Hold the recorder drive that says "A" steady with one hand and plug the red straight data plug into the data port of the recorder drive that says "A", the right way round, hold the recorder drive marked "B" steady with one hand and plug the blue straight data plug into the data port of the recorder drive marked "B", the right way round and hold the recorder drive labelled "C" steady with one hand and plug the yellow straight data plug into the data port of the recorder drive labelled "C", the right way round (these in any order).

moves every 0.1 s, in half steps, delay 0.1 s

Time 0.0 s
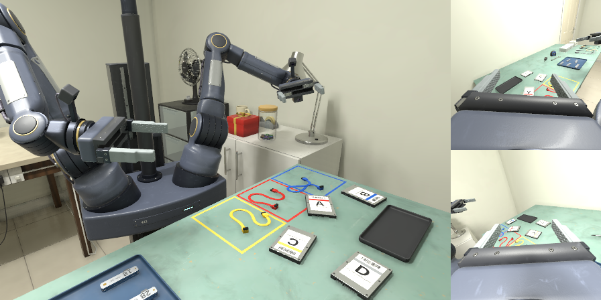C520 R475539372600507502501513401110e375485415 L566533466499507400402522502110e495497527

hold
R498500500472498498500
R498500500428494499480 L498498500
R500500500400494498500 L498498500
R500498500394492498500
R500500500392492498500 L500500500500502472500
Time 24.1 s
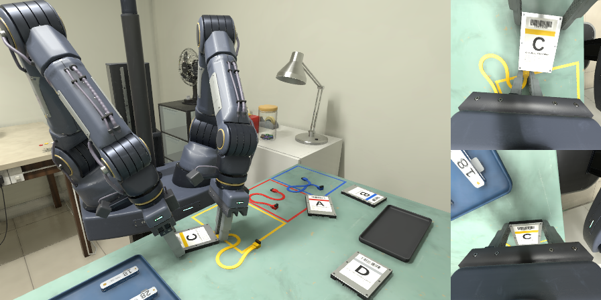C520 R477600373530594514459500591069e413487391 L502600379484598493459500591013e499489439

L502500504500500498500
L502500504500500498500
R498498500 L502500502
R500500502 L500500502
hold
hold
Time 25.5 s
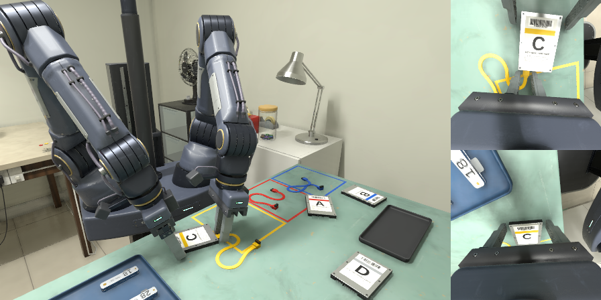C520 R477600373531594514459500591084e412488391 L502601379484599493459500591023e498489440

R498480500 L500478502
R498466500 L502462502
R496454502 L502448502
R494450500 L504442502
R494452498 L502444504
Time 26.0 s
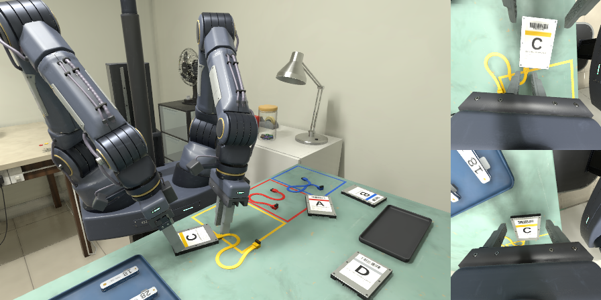C520 R477593373531594514459500591084e408486394 L502593379484599493459500591023e498487444

R494466498 L502462504
L500484502
R500496502
hold
hold
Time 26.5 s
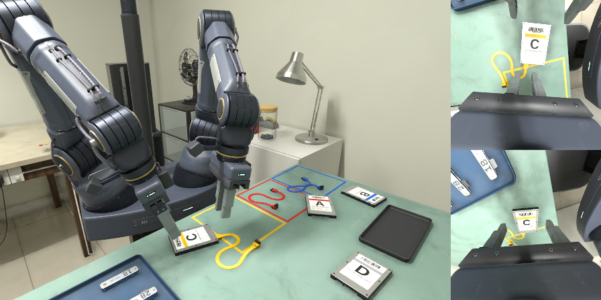C520 R475586372531594514459500591084e404485397 L503585380485599493459500591023e498485449

hold
L516490510502486500500
L534484517506472500540
L550480523506466500540
L562482527506464498540
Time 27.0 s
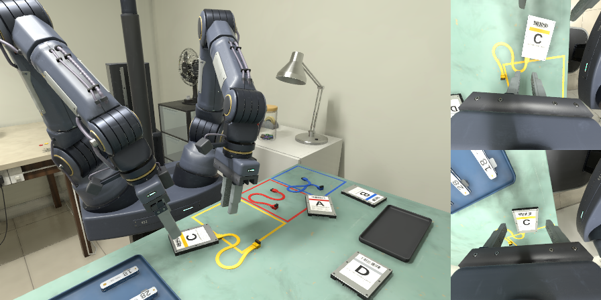C520 R476586372531594514459500591084e404485397 L508583382485599493447498585023e499485450

L573482533506464498540
L579484535506464500540
L587486537506462498540
L591486541506464498531
L593488540506466498500
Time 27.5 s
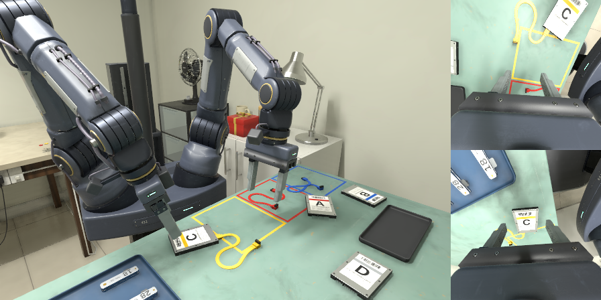C520 R476586372531594514459500591084e404485397 L529579391489599494421494561068e503484455

L597490542506464498500
L599492542506464498500
L595494542506466498500
L599496542504466498500
L597498542504466498500
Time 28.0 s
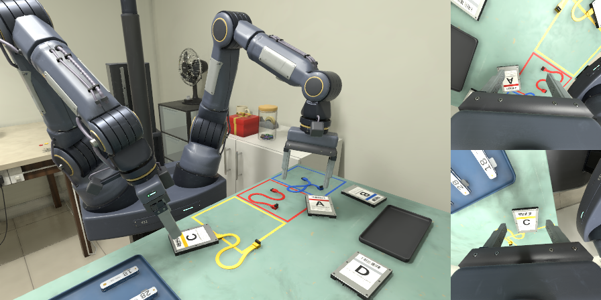C520 R476586372531594514459500591084e404485397 L556577402491600496405493531090e509485454

L597502542504466496500
L597504542504464496500
L593506540504464498500
L589508539504464496500
L585512537504464496500
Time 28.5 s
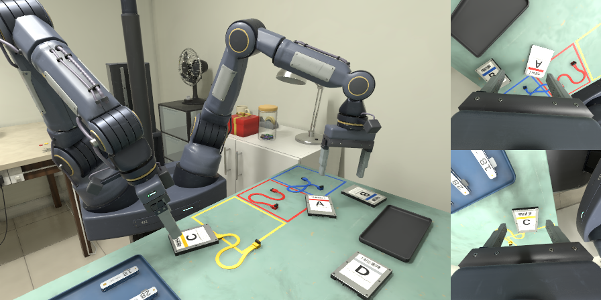C520 R476586372531594514459500591084e403485397 L583578413494600498400494497090e519491447

L577514535502464496500
L567518531502464496500
L560522527502462496500
L548526521502462496500
L536528517502464496500
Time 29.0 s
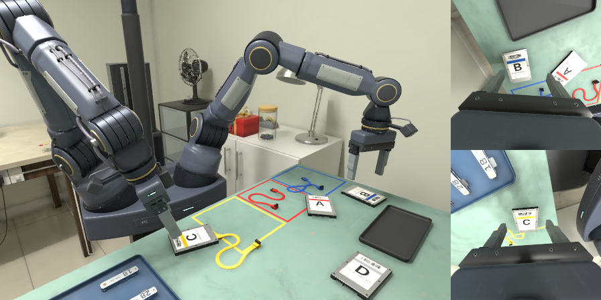C520 R476586372531594514459500591084e403485397 L603583421497600499407497462090e531500441

L522528512502468496500
L510526506502474496500
L504516502500484498500
L500506502
L498500502500498498500
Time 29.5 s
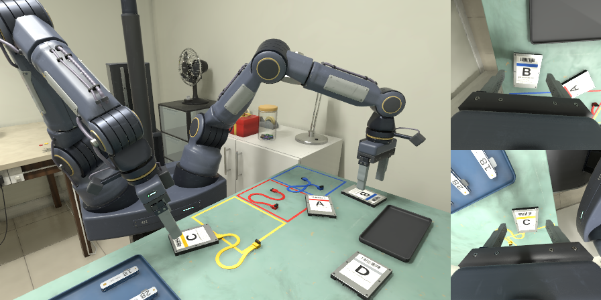C520 R476586372531594514459500591084e403485397 L607590423499600500419499441090e535505437

hold
hold
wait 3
L498496500
hold
hold
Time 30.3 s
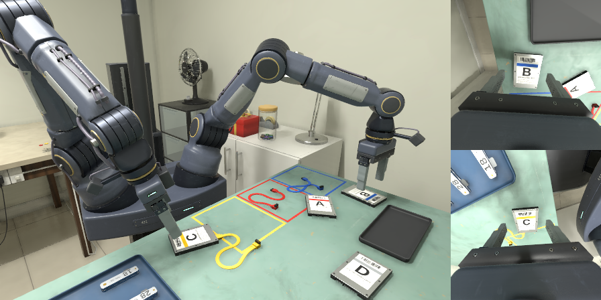C520 R476586372531594514459500591084e403485397 L607590423500600500419500441090e534505437

L498498500
hold
L496500500500500500492
L496508500
L494518500
L494526502
L494530502
L496528502
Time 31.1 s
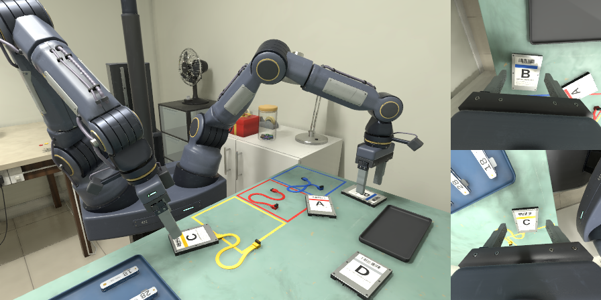C520 R476586372531594514459500591084e403485397 L607594423500600500419500441082e535506436

L498524500
L496520500
L496514502
L498506502
hold
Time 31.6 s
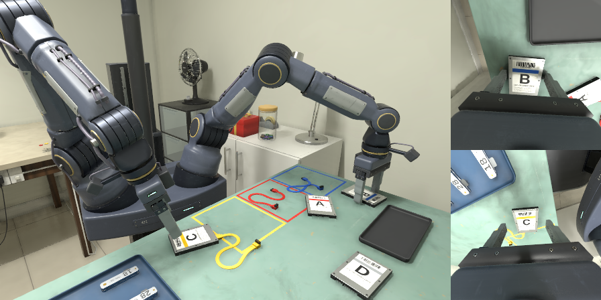C520 R476586372531594514459500591084e403485397 L606600423500600500419500441082e536508435

hold
L498498500500500500460
L498498500500500500460
L498498500500500500460
hold
L498498502
L498498502500500500460
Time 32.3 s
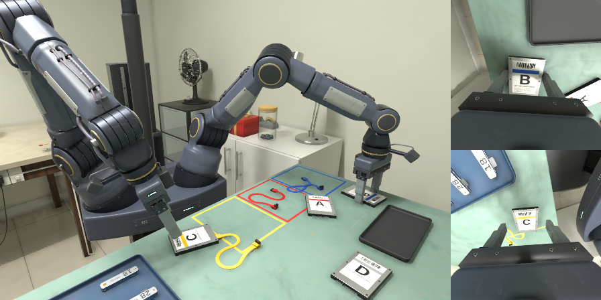C520 R476586372531594514459500591084e403485397 L606601423500600500419500441069e536508434

L498496502500500500490
L496486500500502500490
L492476498500504500490
L478474494500514500500
L460476491500524500500
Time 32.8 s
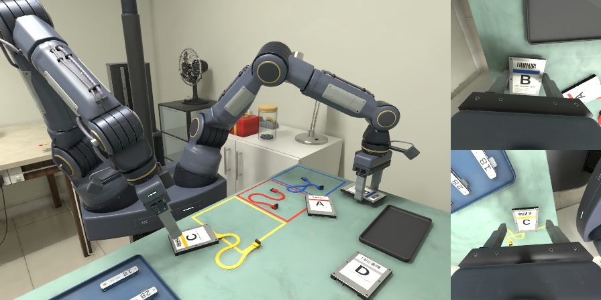C520 R476586372531594514459500591084e403485397 L605598423500600500418500443069e535507435

L446480485500532500500e460468505
L440488485500536500500
L438494483500536500500
L436494485500538500500
L436494485500538500500
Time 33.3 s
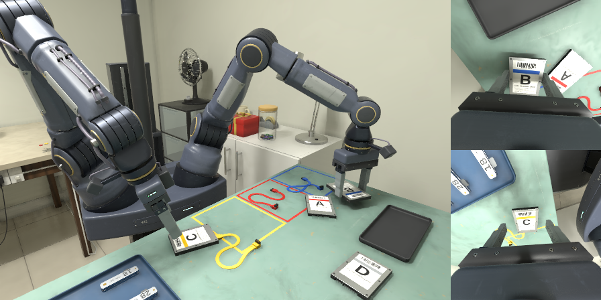C520 R476586372531594514459500591084e404484397 L590595419500600500404500472069e525499438

L436496483500538500500
L438498483500536502500
L436498485500538502500
L438498487500538500500
L438498485500536500500
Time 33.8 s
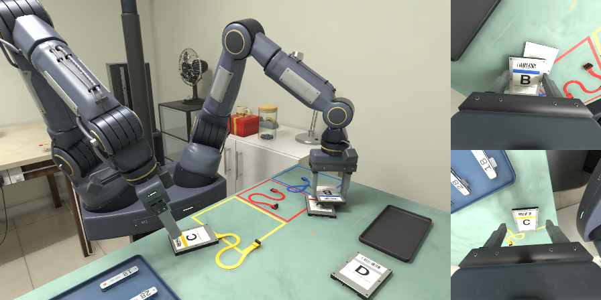C520 R476586372531594514459500591084e404484397 L573594414500600500400500509069e517492444

L438498485500536500500
L436498485500538500500
L438496487500538500500
L438498487500538502500
L440498487500536502500
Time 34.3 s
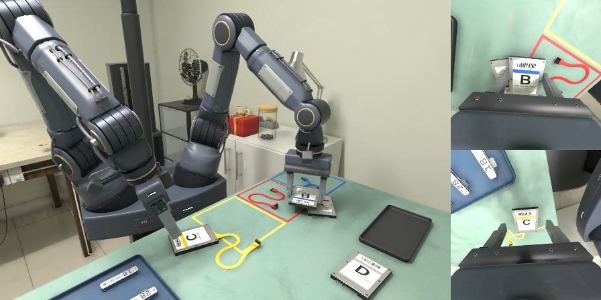C520 R476586372531594514459500591084e404484397 L556594410500600500410500543069e510487450

L438498487500538500500
L436498487500538500500
L438498487500536500500
L440498487500536500500
L440498489500538500500
